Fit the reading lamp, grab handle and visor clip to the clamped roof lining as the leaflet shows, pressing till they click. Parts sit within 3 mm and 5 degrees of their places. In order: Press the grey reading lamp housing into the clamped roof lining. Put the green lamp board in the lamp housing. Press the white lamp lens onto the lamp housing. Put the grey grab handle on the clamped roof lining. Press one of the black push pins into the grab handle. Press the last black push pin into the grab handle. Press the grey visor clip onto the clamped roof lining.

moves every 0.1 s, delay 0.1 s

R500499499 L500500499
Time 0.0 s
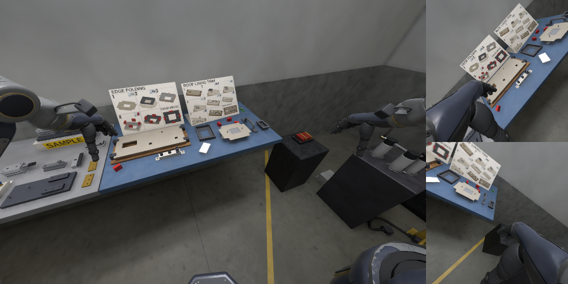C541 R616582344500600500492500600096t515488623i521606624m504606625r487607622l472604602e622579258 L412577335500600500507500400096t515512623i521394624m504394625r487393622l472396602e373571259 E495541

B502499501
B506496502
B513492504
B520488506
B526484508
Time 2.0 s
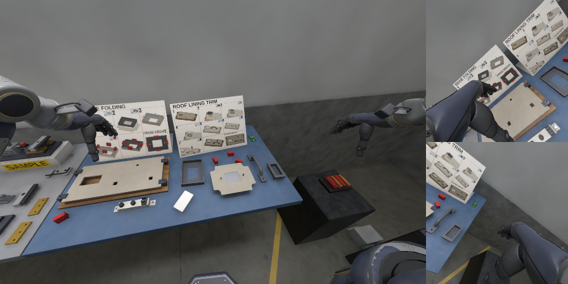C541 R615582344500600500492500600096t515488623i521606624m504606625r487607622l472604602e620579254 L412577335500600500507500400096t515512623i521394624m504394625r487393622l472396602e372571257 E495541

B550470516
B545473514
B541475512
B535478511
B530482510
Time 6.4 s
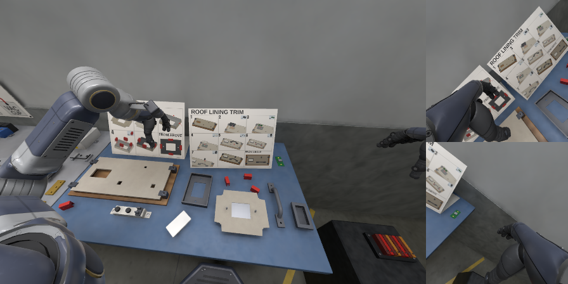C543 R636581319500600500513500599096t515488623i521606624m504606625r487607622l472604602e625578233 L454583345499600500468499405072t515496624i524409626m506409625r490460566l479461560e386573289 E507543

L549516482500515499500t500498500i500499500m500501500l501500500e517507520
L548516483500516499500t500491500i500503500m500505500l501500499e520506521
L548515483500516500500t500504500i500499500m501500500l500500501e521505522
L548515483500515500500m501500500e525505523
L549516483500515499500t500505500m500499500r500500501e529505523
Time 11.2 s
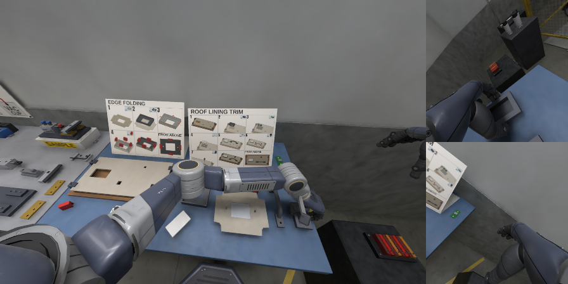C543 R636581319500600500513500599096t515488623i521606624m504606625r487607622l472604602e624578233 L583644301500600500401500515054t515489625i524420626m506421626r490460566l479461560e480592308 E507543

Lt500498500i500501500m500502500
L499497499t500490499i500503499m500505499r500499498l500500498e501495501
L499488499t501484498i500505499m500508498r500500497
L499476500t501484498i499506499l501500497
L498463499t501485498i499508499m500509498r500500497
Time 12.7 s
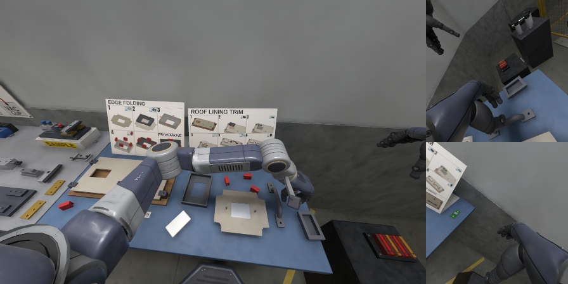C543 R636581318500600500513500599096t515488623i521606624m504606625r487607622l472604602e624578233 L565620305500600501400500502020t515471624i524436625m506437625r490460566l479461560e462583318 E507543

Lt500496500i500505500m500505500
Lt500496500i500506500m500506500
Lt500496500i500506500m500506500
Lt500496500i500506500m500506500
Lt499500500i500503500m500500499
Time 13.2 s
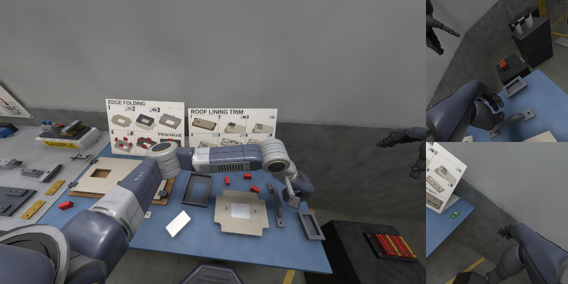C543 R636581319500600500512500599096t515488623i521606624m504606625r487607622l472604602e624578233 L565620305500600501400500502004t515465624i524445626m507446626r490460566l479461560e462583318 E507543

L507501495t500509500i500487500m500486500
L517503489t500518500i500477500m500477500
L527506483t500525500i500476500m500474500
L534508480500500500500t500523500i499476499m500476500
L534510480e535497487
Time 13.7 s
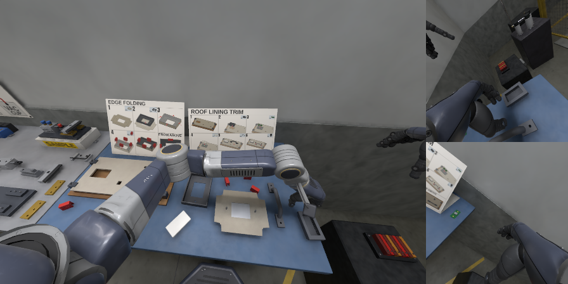C543 R636581319500600500513500599096t515488623i521606624m504606625r487607622l472604602e624578233 L574622300500600500400500502046t515484625i524424626m507423625r490460566l479461560e470583316 E507543

L531512482
L523516486t500503500i500497500
L514520490
L506520495
L501518498
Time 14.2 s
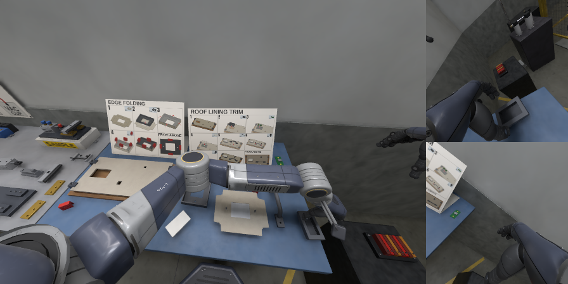C543 R636581319500600500513500599096t515488623i521606624m504606625r487607622l472604602e624578233 L587631293500600500400500502069t515495625i523411625m507411626r490460566l479461560e484584309 E507543

R499499499 L499511499
hold
hold
L499507499
L500515499
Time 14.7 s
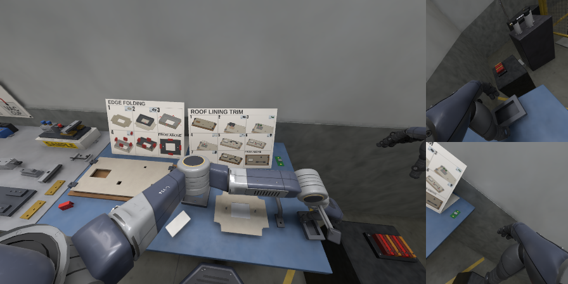C543 R636581319500600500513500599096t515488623i521606624m504606625r487607622l472604602e624578233 L588635293500600500400500502069t515495625i523411625m507411626r490460566l479461560e484587308 E507543

L500516499
L499512500t500496500i500504500m500504500e502502498
L498510499500499500500i500505500m500505500
L498508500t500496500i500505500m500505500
L499505499500500500500t500496500i500505500m500505500
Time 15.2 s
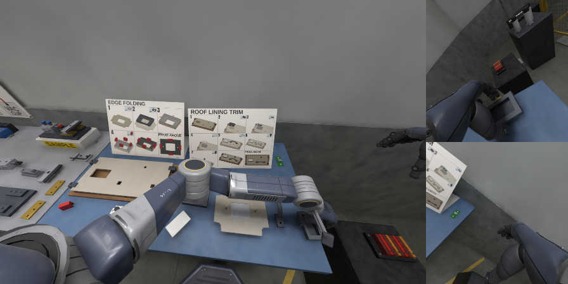C543 R636582319500600500513500599096t515488623i521606624m504606625r487607622l472604602e624578233 L588643293500600500400500501062t515492625i523415625m507415626r490460566l479461560e484589307 E507543

Lt500496500i500505500m500505500
Lt500496500i500505500m500505500
Lt500496500i500505500m500505500
Lt500501500i501500500m500501500
Lt500494500i500502500m500502499l500500499
Lt501488499i500504500m500504499r500500497l500500497
L499497499t501484498i499507499m499507498l501500497
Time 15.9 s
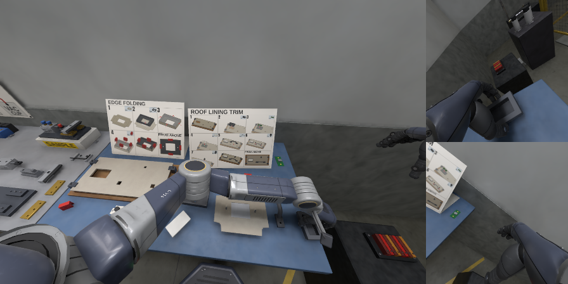C543 R636582319500600500513500599096t515488623i521606624m504606625r487607622l472604602e624578233 L588644293500600500400500501053t515489625i524421626m507421625r490460566l479461559e484590306 E507543

L499488499r500500497
L499476500t501485498i499509499m500509498r500500497l501499497
L498461500
L494453500500499500500t500485498r500500497e499478509
L478457504500496500500r500499497l500500498e486481515
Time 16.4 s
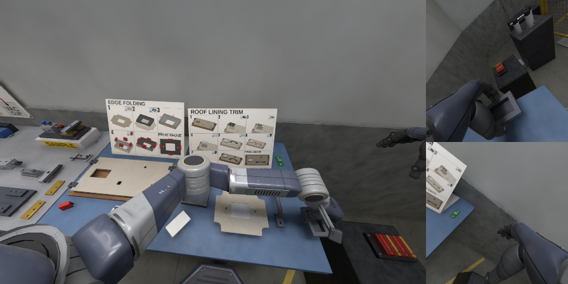C543 R636582319500600500513500599096t515488623i521606624m504606625r487607622l472604602e624578233 L587631293500600500400500501051t515488624i524421625m507421625r490460561l479460555e484586308 E507543

L461468508500493500500e470489519
L450481511500491500500r500499498l500500498e459498519
L446491512500490501500e454503516
L444498512499490501500r500499498l500499498e452505512
L445500512499490501500
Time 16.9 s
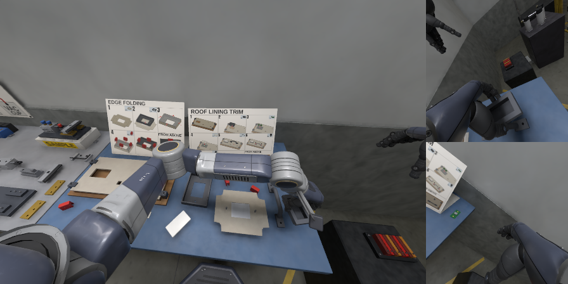C543 R636581319500600500512500599096t515488623i521606624m504606625r487607622l472604602e624578233 L565619299501600501401501486051t515488624i524422625m507422625r490459558l479460552e467581317 E507543

L445500512500490501500
L444500512500490501500t501484498r499499499l500499500
L444501513500489500500e446506496
L444500513500489500500
L444500512499490501500
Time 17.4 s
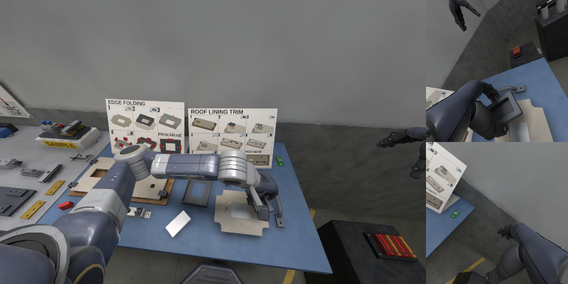C543 R636581319500600500513500599096t515488623i521606624m504606625r487607622l472604602e624578233 L535619306501600501406501467051t515488624i524422625m507422625r490458556l478458551e439586319 E507543

L445500512499490501500
L445500512500490501500e447504477
L444500512500490501500e447502472
L444500513500490501500e449503466
L445500513500489500500e453503460
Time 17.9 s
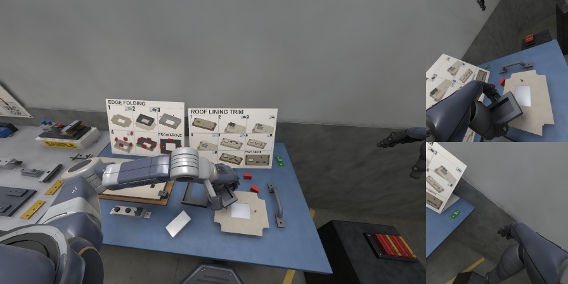C543 R636581319500600500513500599096t515488623i521606624m504606625r487607622l472604602e625578233 L506619313500600500414500450051t515488624i524422625m507422625r490458556l478458551e410589307 E507543

L445500512500489500500e456502455
L445500512499490501500e460501453
L445500512500490501500e467500451
L445499513500490501500e472500450
L445499513500490500500e478500450
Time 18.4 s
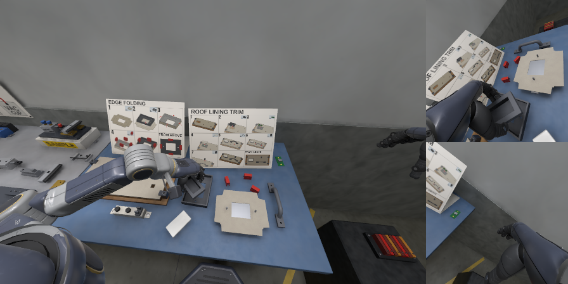C543 R636581319500600500513500599096t515488623i521606624m504606625r487607622l472604602e625578233 L476619321500600500425500433051t515488624i524422625m507422625r490458556l478458551e387590282 E507543

L445500513500490500500e484499453
L445500513500490501500e489499458
L446499512500489501500e493499462
L446500512500489500500e496499466
L445500513500490500500e497498472
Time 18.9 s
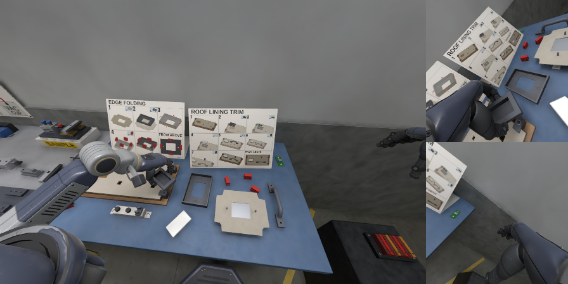C543 R636581319500600500513500599096t515488623i521606624m504606625r487607622l472604602e625578233 L447619328500600500440500420051t515488624i524422625m507422625r490458556l478458551e378591256 E507543

L445499513500490500500e498497477
L445499512500490500500
L445500512500490501500t502484498m499508499r500499500
L446500512500489501500
L446499513500489500500e498495495
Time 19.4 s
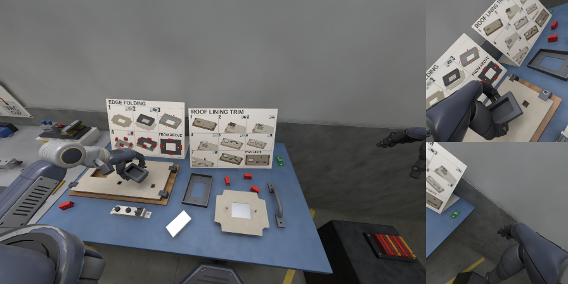C543 R636581319500600500513500599096t515488623i521606624m504606625r487607622l472604602e625578233 L417619336500600500456500410051t515488624i524422625m506422625r490457556l478458551e378590244 E507543

L446499512500490500500e497492498
L446499512500490501500e498495502
L446500512500490501500e498495505
L447501512500490500500e497493507
L449502512501490500500
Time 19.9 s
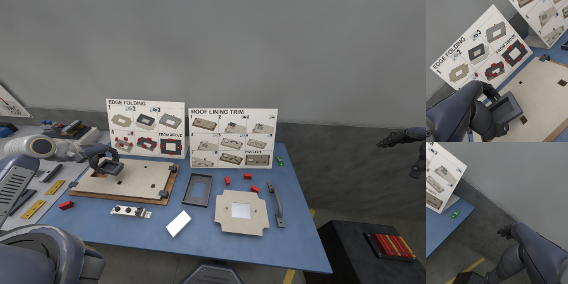C543 R636581319500600500513500599096t515488623i521606624m504606625r487607622l472604602e625578233 L387619343500600499474500403051t516488624i523422626m506422626r490457556l478458551e377587244 E507543

L454506511501491501500
L461511509500492501500
L472518505500494501500
L483522503e503507503
L492523501501498501500t500485498e503508501
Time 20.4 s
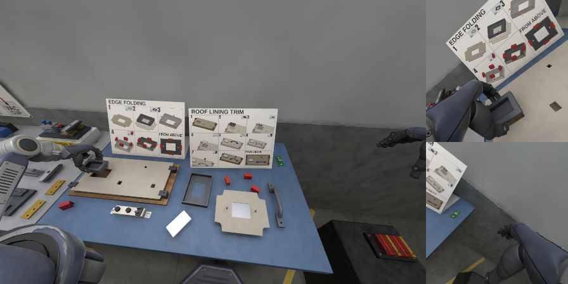C543 R636581319500600500513500599096t515488623i521606624m504606625r487607622l472604602e625578233 L367626348500600500488500401051t516488624i523422626m506422626r490457556l478458551e377588248 E507543

L498520500e503508500
L501511499500500500500
L501503498
hold
L500499499
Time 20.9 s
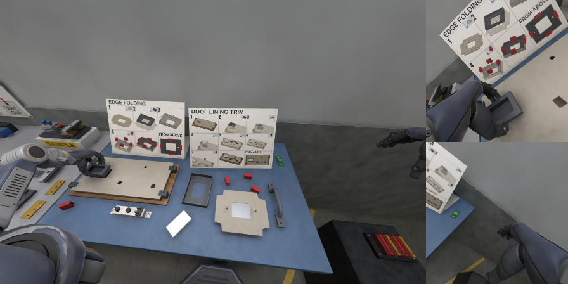C543 R636581319500600500513500599096t515488623i521606624m504606625r487607622l472604602e625578233 L365633349500600500489500401051t516488624i523422626m506422626r490457556l478458551e378591249 E507543

hold
L501500500
L502501501500501500500
L502502501
L501503500
L500504499
L500503499
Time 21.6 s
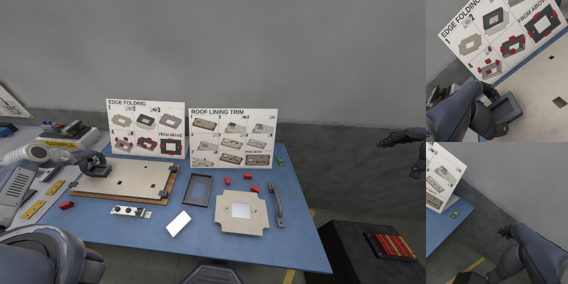C543 R636581319500600500513500599096t515488623i521606624m504606625r487607622l472604602e625578233 L366634349500600500488500401051t515488624i523422626m506422626r490457556l478458551e378591249 E507543

L500502499t499484498m500507498
L500500499
hold
hold
hold
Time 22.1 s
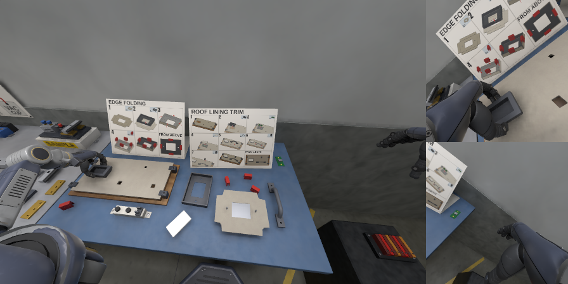C543 R636581319500600500513500599096t515488623i521606624m504606625r487607622l472604602e625578233 L366636349500600500488500401051t515488624i523422626m506422625r490457556l478458551e379592249 E507543

hold
hold
L501499499
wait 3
L500503499t502471494i499515497m500514496r500500501
L500506499t504454485i498524494m500522492l501501501
L500508500t505446479i498528492m499526490
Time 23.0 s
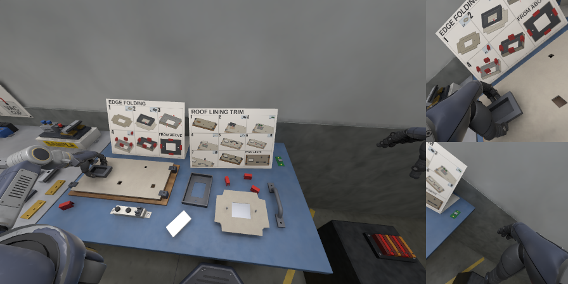C543 R636581319500600500513500599096t515488623i521606624m504606625r487607622l472604602e625578233 L366636349500600500488500401050t515487624i523422625m506422625r490457557l478458551e379592249 E507543

L500508500t506446478i497529492m499527490r500500499l501500500
L500507499t506446478l500499499
L500509499
L500512500
L500515500
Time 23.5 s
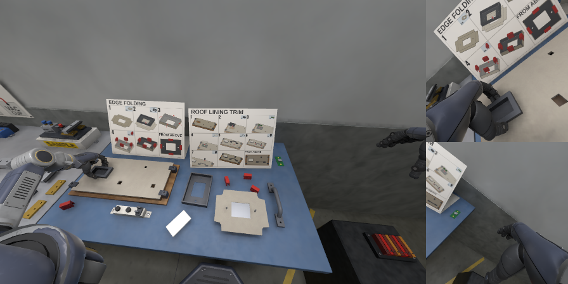C542 R636582319500600500513500599096t515488623i521606624m504606625r487607622l472604602e625578234 L366639350500600501488501401049t515487624i523423625m507423625r490457556l478458551e379594250 E507543

L500515499
hold
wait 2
Ri501500500r500492501l500499501
Ri502500500m501500500r500462496l502480507
Rm502500500r502437471l505448498
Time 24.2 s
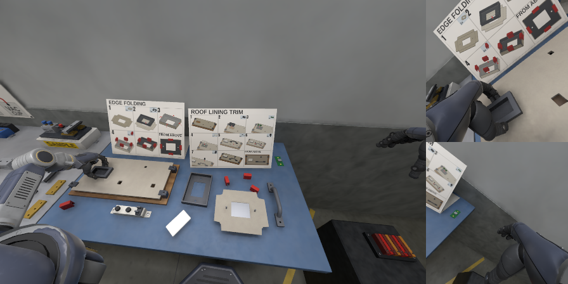C542 R636582319500600500513500599096t515488623i522605624m504606625r487602622l472603603e624578234 L365639350499600501488501401049t515487624i523423625m507423625r490457556l478458551e379594251 E507543

Ri502500500m502500500r502446450l507437471
Rr502473451l505458452
Rr501495472
Rl500500482
hold
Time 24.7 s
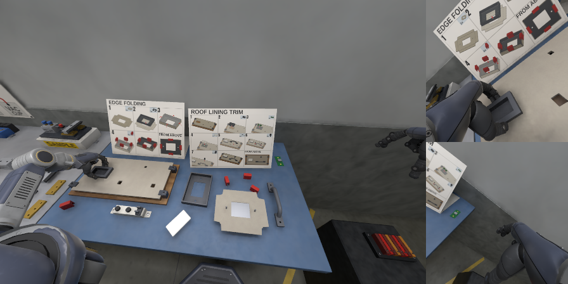C542 R636582319500600500513500599096t515488623i524605624m506606625r490540568l478538563e624578234 L365639350499600501488501401049t515487624i523423625m507423625r490457556l478458551e379594251 E507543

R493503506t500508501i500489501m500492500r500500499l501500498 L500510499
R486511515t500512501i500485501m500488500 L500504499
R478519524500499500500t500512501i500487500m500488500 L500501499t502470493i499515497m499515496
R473525529500498500500t500512500i500489500m500488500 L500501499t500501500i500501500m500501500
R472527531500498500500t500513500i500488500m500488500 L500493498t500501500i500499500m500499500e498495498
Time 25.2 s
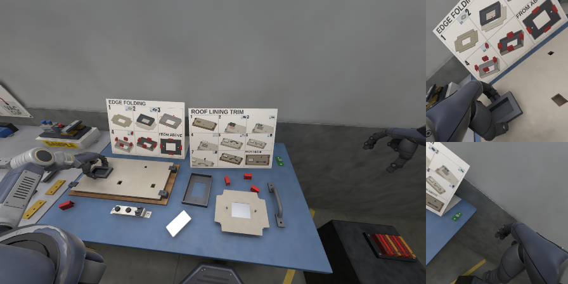C543 R630587326500600500512500599077t515500624i524590625m506594625r490540566l479539560e624581237 L366638349500600500488500401050t515488624i523423625m506423625r490457556l478458551e379594250 E507543

R471528531500498500500t500513500i500488500m500488500 L500480498t500502500i500497500m500497500e495488498
R471528530t500512500i500488500m500488500 L503465496t500502500i500496500m500497500e493483497
R472528530501498500500t500511500i500488500m500488500 L508456493t500507499i500492500m500492500r500501502l500501502e493481495
R472528531t500510500i500489500m500488500 L516457488t500504500i500496500m500495500r500501504e494483491
R472528532500499500500t500509500i500494500m500489500 L525463482t500501500i501498500m500498500r500503505l501502506e496487485
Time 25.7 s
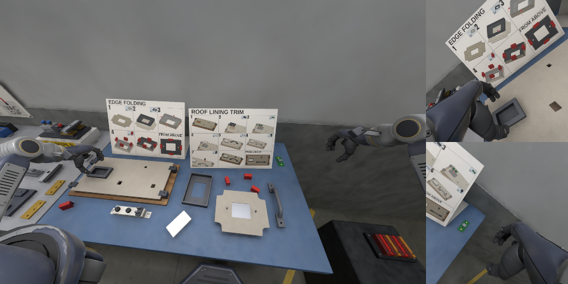C543 R615603344500600500508500600040t515518624i524571626m506575625r490540566l479539560e621588248 L368623347500600500488500401062t515493624i523416625m507416625r490458557l478459552e377588248 E507543

R472529532500498499500t500504500i500497500m500495500 L533470478t500497500r500501506l500501503e498491481
R472528531t500503500m500497500 L536475476t500497500l501503504e500494480
R472528530501498500500t500500499i500499500 L537478474r500499503l501501503e501495481
R473527529t501507499i499496499m500495499r500501498l500501499 L538478474500501500500r500500502e501494484
R476528527501499500500t500502500i500499500m500499500r500501500 L537478475r500500502e502501490
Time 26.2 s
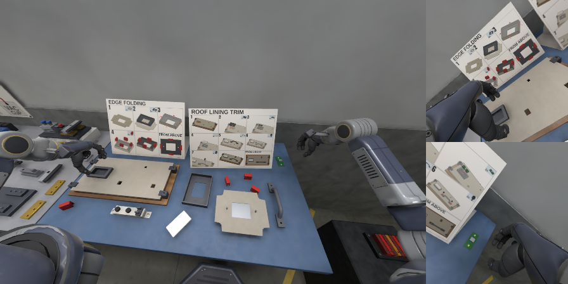C543 R601617360500600499505501600027t515525624i524567626m506567625r490540566l479539560e615592262 L385610337500600500488500401061t515492624i524416625m507416625r490459564l479462557e376583237 E507543

R479527524501499500500t500505499i500497499m500497499r500500499 L535480476l500500501e505515499
R482527519500499500500t499499500i500502500m500502500r500500501 L529483480l500500501e506522507
R487526514 L522488485e505519510
R492524508501499500500t500498501 L513493491e503512509
R497521502 L505497496e501504505
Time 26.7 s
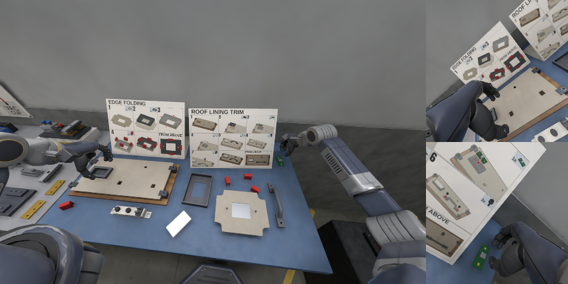C543 R590634373500600499503501600023t515528624i523566625m506566625r490540566l479539559e608596272 L402600325499600501488500401061t515491624i524416625m507416625r490459566l479461559e379589236 E507543

R500515499 L501499498
hold
hold
hold
hold
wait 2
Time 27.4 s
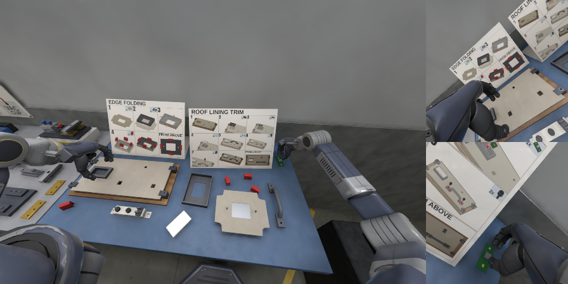C543 R589639373500600500503500600024t515527624i523566625m506566625r490540566l479540559e606599271 L403599324500600500487500401061t515491624i524416625m507416625r490459566l479461559e379590237 E507543

hold
R501499498
hold
R500499499
hold
R500501499
R501508499
R502515498
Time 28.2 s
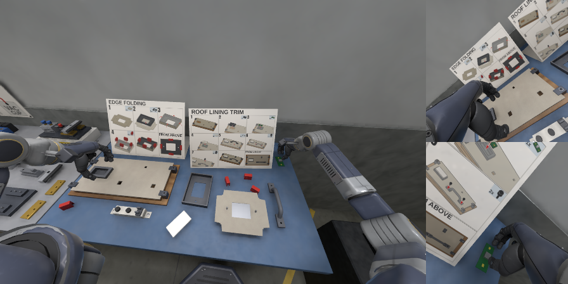C543 R589640373500600500503500600024t515527624i523566625m506566625r490540566l479540559e606599271 L403599324500600500487500401061t515491624i524416625m507416625r490459566l479461559e379590237 E507543

R501516498
R501513498t500505500i500497500m500496500
R500510499
R500509499t500505500i500496500m500496500
R500506499t500504500i500496500m500495500
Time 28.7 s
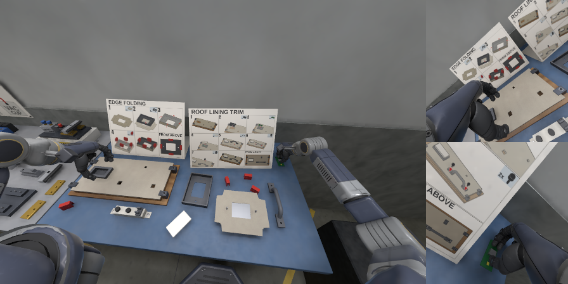C543 R590647373500600500503500600017t515531624i523564625m506563625r490540566l479540559e604602270 L403599324500600500487500401061t515491624i524416625m507416625r490459566l479461559e379590237 E507543

Rt500504500i500496500
Rt500504500i500496500m500495500
Rt500503500i500496500m501500500
Rt500505498i500499499m500498498r500500499
R501499499t501511496i499497498m500495497r500500497l500500498
R501489499t501515495i499495498m499493497e504493502
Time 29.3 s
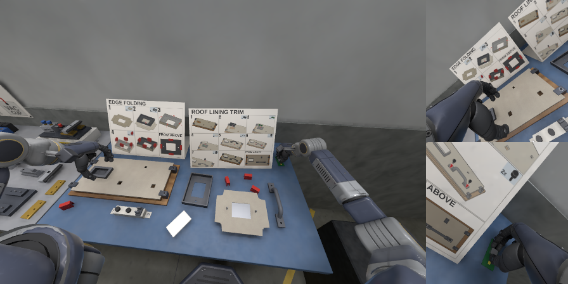C543 R590648373500600500503500600011t515534625i524560625m506560625r490540566l479540559e604603270 L403599325500600500487500401061t515491624i524416625m507416625r490459566l479461559e379590237 E507543

R501476499i499494498r500500497l501500497e507488503
R500462498t501513496r500500497e508484505
R499453495t501512496l501501498e509482505
R498456482r500500497l500500498e512487494
R496465466e514495481
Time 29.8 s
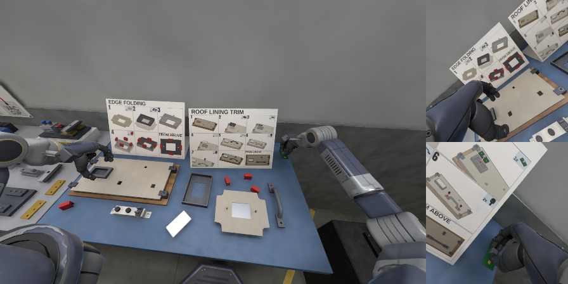C543 R590631371500600500503500600009t515535624i523560625m506560625r490540561l479540555e608596271 L403599324500600500487500401061t515491624i524416625m507416625r490459566l479461559e379590237 E507543

R494479453r500501497l500500498e513505470
R489492448499498500500e509512466
R476499455499492500500r500501497l500501498e504513473
R463501467499486500500e500509486
R455501483499483500500e497504502
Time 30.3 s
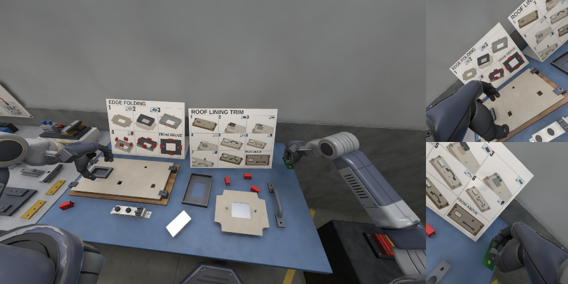C543 R581623349501600501495499600009t515535624i523560625m506560625r490541557l478541552e613599257 L403599325500600500487500401061t515491624i524416625m507416625r490459566l479461559e379590237 E507543

R451501495499481501500r499501499l500501499e494500515
R450500502499480501500e493497522
R452500504500480500500e491496525
R453499504500481500500e490496526
R453499504500481501500e488495527
